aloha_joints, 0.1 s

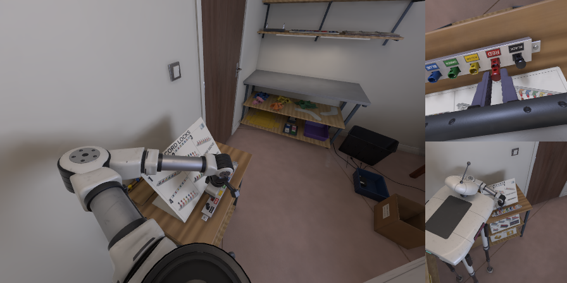R joints -41 98 106 135 102 80 38, 570 -106 75, 11 12 -99, -73 68 0, 17. Torso joints 683. Base. Camera 251 -21 682, 72 -19 -66, -25 -97 0
[-0.724, 1.714, 1.852, 2.360, 1.779, 1.399, 0.659, 0.15, 0.683, 0.000, 0.000, 0.000]

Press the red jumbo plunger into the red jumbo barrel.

[-0.721, 1.708, 1.866, 2.360, 1.793, 1.395, 0.655, 0.00, 0.683, 0.000, 0.000, 0.000]
